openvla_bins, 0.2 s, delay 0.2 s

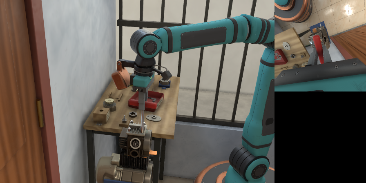R 20 48 1079, -3 91 42, -29 39 -87, 18. Base. Camera 712, 3 -91 -42

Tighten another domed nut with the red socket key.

129 128 128 126 201 163 0 128 128 128
